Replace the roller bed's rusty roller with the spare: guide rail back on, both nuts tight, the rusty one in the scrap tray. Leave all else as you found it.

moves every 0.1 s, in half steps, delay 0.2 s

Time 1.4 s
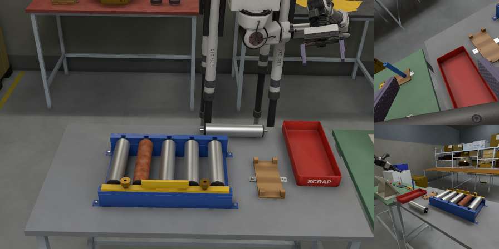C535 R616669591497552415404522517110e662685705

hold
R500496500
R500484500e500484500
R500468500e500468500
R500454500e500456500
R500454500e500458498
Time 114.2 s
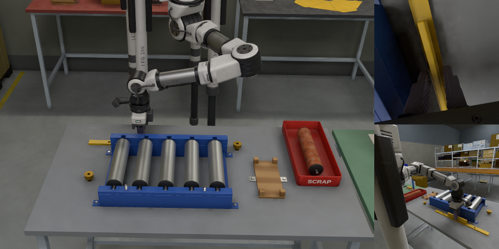C535 R463745583500600500501500600012e550664583

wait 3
R500492500
R500480500
R500462500
R502446500
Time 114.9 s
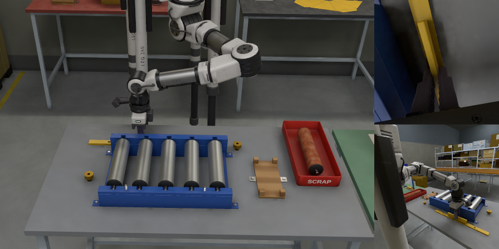C535 R463744583500600500501500600008e550664583

R500430500
R500424498
R502430488
R509442473
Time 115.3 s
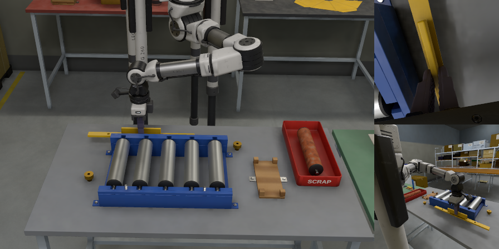C535 R463734583500600500501500600008e551658584

R515460450
R520476433
R523490417
R526498409
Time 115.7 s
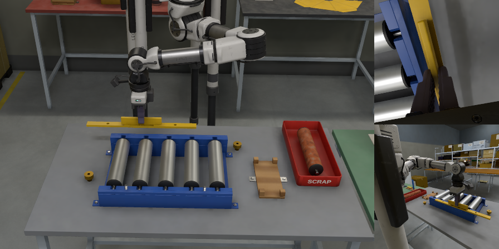C535 R465721575500600500502500600008e554652587

R527502405
R529502404
R529500404
R528500403
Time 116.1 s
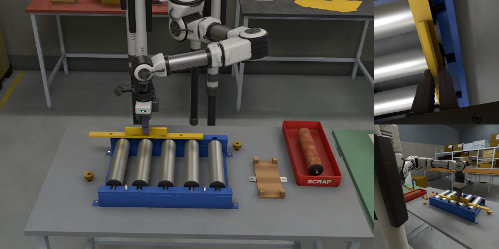C535 R471720556500600501501499600008e555653587

R528500403
R529500404
R529500406
R527500405
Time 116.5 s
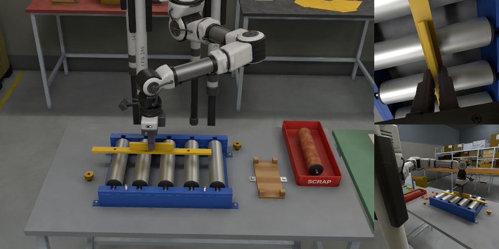C535 R477721538500600501501499600008e553654585

R528500403
R527500405
R525498415
R521498429
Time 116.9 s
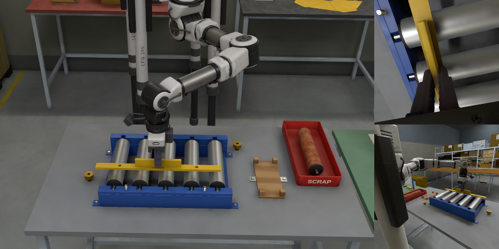C535 R483721518500600501501499600008e547656581

R513498448
R508500467
hold
R501498496
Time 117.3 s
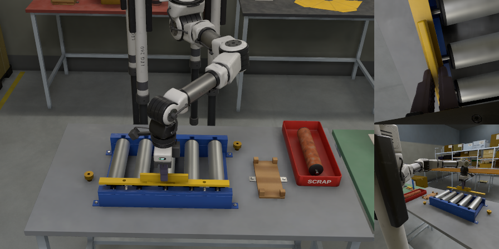C535 R488721503500600501501499600008e539658577

hold
hold
R497500504
R498502510500500502500
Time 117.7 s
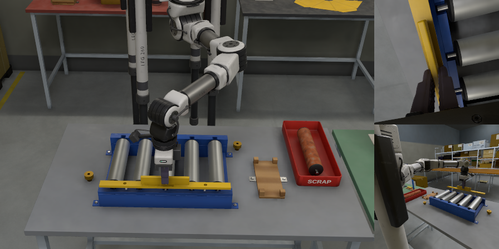C535 R488721501500600501501499600008e537658576

R499506518
R498508522
R496506520
R500504512
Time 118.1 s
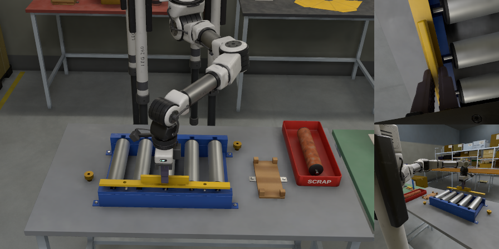C535 R488722503499600500501500600008e539659577

R499502506
hold
R500498500498500500500
hold
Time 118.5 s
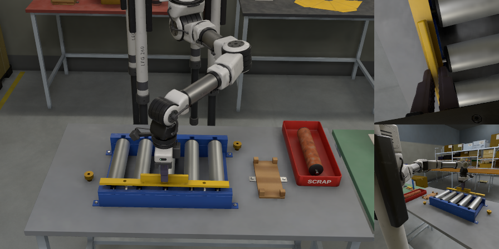C535 R488724506500600500501500600008e541659578

hold
R500502500
R500504500
R500508500
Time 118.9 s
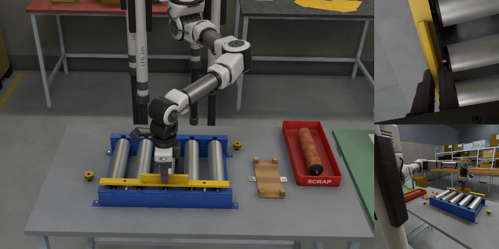C535 R488724506500600499501501600008e542659578

R500510500
R500510500
R500506500
hold
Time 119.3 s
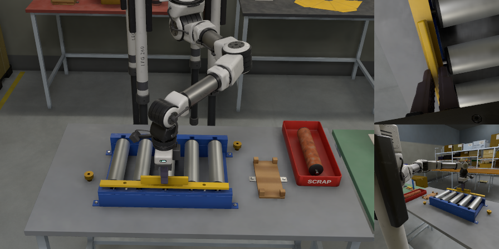C535 R488726506500600499501501600008e542660578

hold
R500500502
R500496502
R500490500
R498486500
hold
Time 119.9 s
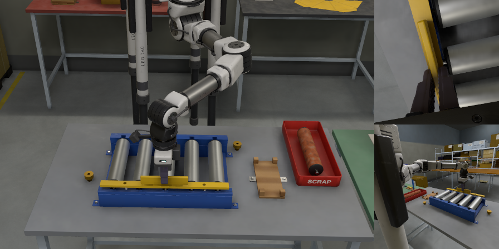C535 R488726506500600499501501600008e542660578

hold
R500506500
R500510500
R500510500
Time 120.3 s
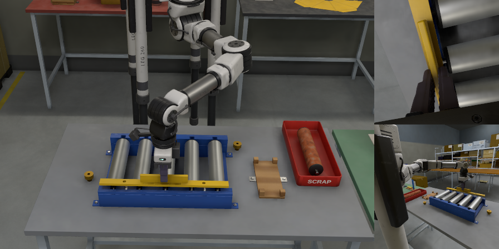C535 R487724506500600499501501600008e542659578

R500506500
R500504500
hold
hold
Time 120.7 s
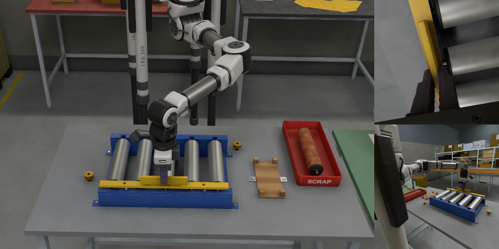C535 R487726506500600499501501600008e542660578

R500500500
R500496500
R502490500
R504486501
R504490501
R504498501
R502506500
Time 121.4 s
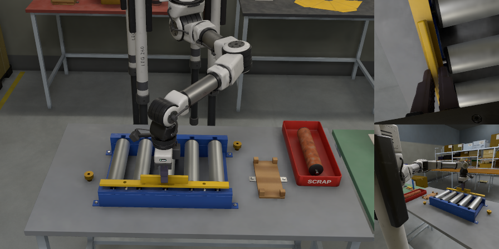C535 R488724506500600499501501600008e542659578

R500510500
R500510500
R500508500
hold
